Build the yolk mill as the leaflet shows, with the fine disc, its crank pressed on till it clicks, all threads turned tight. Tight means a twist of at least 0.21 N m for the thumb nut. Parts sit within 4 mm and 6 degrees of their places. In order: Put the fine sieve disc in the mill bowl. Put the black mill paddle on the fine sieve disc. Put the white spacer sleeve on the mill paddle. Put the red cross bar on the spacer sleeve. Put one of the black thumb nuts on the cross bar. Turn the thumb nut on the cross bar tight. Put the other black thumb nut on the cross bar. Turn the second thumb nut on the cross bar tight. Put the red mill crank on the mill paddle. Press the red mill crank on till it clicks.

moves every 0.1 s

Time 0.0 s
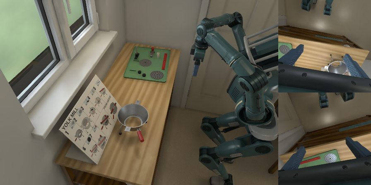C544 R611697543500600500468500405110e671657584 L580667461500600500469500405110e621637404

hold
B500499502
B501497508
B502495516
B504492525
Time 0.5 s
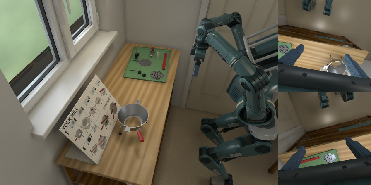C544 R609697542500600500470500404110e668657585 L581667460500600500472500404110e622637403

B505490534
B506487542
B507485548
B508482555
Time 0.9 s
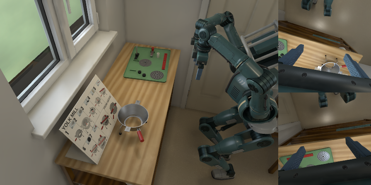C544 R600697538500600500482500402110e654657588 L582667454500600500483500402110e630637402

B509480562
B510478568
B512477572
B512476577
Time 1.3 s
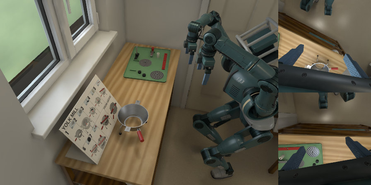C544 R587697531500600500501500400110e630657590 L585667444500600500502500400110e642637402

B513475581
B513475583
B514474585
B514473586
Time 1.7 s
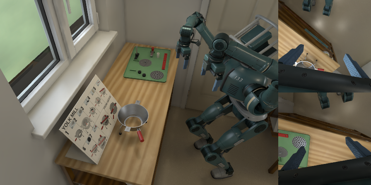C544 R573697517500600500524500403110e601657585 L591667433500600500526500403110e657637406

B513473586
B513474586
B513474585
B513474582
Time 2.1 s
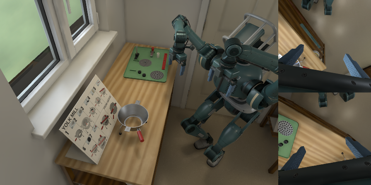C544 R562697500500600500548500412110e572657572 L601667423500600500549500413110e671637413

B512475579
B512477574
B511478570
B510480564
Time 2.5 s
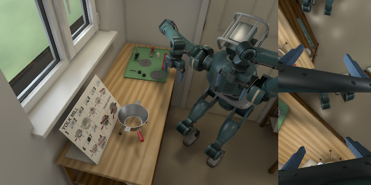C544 R556697483500600500566500425110e550657556 L611667416500600500567500426110e681637422

B509482558
B508484552
B506486545
B505488538
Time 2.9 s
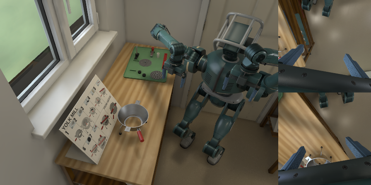C544 R554697472500600500576500435110e537657542 L618667413500600500577500436110e688637430

B504490530
B503493521
B502496512
hold
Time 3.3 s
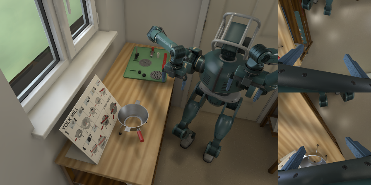C544 R554697466500600500581500441110e532657535 L622667412500600500582500442110e690637433

hold
hold
hold
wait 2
R501499500
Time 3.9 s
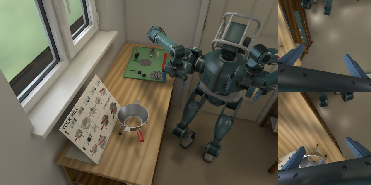C544 R554697465500600500581500441110e532657535 L622667412500600500582500442110e690637433

R503498500500499499500
R506497500499497499500
R509496500499495498500e498503498
R512494500498494498500e497504497
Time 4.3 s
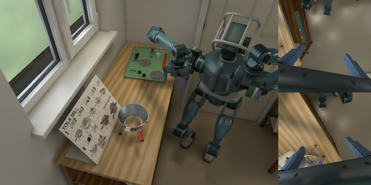C544 R557696465502600499584498445110e532657535 L623667412500600500582500442110e690637433

R513493500498493497500e496505497
R516491501497492496500e497505497
R518489502497490496500e496505496
R520487503497489496500e496506496
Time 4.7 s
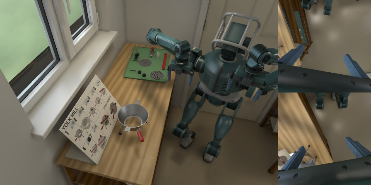C544 R564692466507600495590492457110e531659533 L622667412500600500582500442110e690637433

R521486505496488495500e496506496
R522485507495487494500e495508496
R522482509495486494500e494508495
R522481511495485494500e494509495
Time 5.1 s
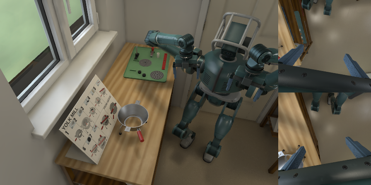C544 R573685469516598490595482476110e529662532 L622667412500600500582500442110e690637433

R522480514494484494500e495510495
R521479517493483494500e494511496
R519478520492482493500e493512496
R517477522491482493500e493512496
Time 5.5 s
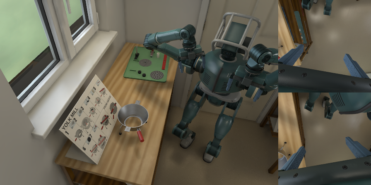C544 R582676476527595485596473502110e526666530 L622667412500600500582500442110e690637433

R515477525491482494500e493513496
R512478528490482494500e494514496
R509479530489481494500e493515497
R505480533489482494500e493516497
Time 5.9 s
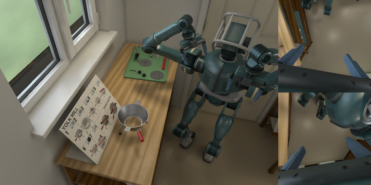C544 R587667488539590479589468532110e523672529 L622667412500600500582500442110e690637433

R502481535488482495500e493515498
R499483536487482495500e493517499
R496486537486483496500e494516499
R493489538485484496500e494518498
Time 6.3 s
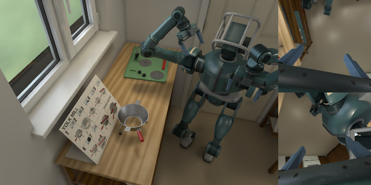C544 R586661503550582473576473559110e520679528 L622667412500600500582500442110e690637433

R491491539484484497500e494517500
R489494540484485497500e495516501
R490496543484485498500e496514502
R492497549484484498500e497511503
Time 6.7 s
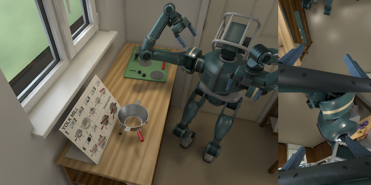C544 R582658520560573467560487579110e518685529 L622667412500600500582500442110e690637433

R495498561484481498500e498506504
R499501578485477500500e500497504
R501507593488473503500e503486507
R499514597491472507500e505479508
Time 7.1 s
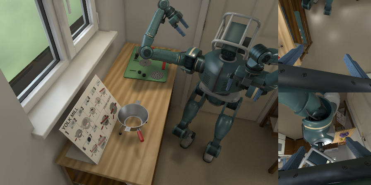C544 R582660554568568474530506595110e518685531 L622667412500600500582500442110e690637433

R494522594494472511500e506478509
R487529586497474514500e508476509
R481533578499477516500e508478509
R474536570499479518500e509478510
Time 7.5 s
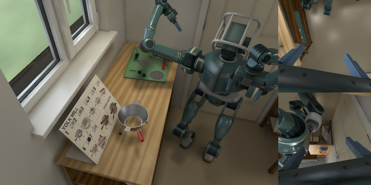C544 R577672588559580492494514599110e521676536 L622667412500600500582500442110e690637433

R469537561499482519500e509480510
R465536551500484520500
R463534543500486520500
R462531536499489520500
